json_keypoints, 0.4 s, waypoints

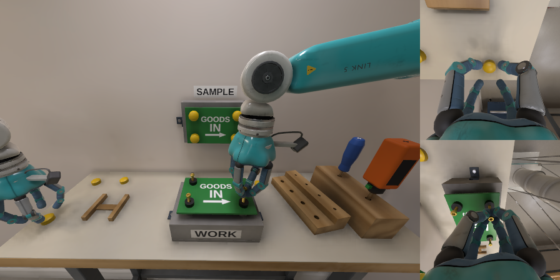R 392 -75 127, -8 4 -100, -69 72 8, 0, tips 0 -5 124, 6 0 123, 0 8 124, -7 0 123. L 411 426 38, 1 0 -100, -71 -70 0, 40, tips 0 27 123, 27 0 123, 0 -27 123, -27 0 123. Base. Head 0 25. Camera 168 0 347, 91 0 -42, 0 -100 0
{"right": {"points": [401.2, -79.1, 247.0, 398.9, -81.7, 126.6, 385.1, -67.4, 128.2], "thumb": [0.0, -4.8, 123.6], "index": [6.2, 0.0, 123.2], "middle": [0.0, 7.8, 124.5], "ring": [-6.7, 0.0, 122.8]}, "left": {"points": [409.6, 426.1, 157.7, 389.2, 404.4, 37.5, 432.2, 446.7, 37.8], "thumb": [0.0, 26.9, 122.9], "index": [26.8, 0.0, 123.3], "middle": [0.0, -26.8, 123.2], "ring": [-26.7, 0.0, 123.4]}, "base": [0.0, 0.0, 0.000], "head": [0.000, 0.436]}

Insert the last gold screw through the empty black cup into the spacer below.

{"right": {"points": [400.8, -79.0, 236.9, 398.5, -81.7, 116.5, 384.7, -67.3, 118.1], "thumb": [0.0, 4.2, 118.6], "index": [-6.6, 3.0, 115.4], "middle": [-1.0, -12.2, 111.5], "ring": [4.3, 3.0, 116.9]}, "left": {"points": [409.6, 426.1, 157.8, 389.4, 404.6, 37.7, 432.0, 446.6, 37.9], "thumb": [0.0, 26.9, 123.6], "index": [26.4, 0.0, 123.6], "middle": [0.0, -26.2, 123.5], "ring": [-26.9, 0.0, 123.4]}, "base": [0.1, 0.0, 0.000], "head": [-0.001, 0.436]}
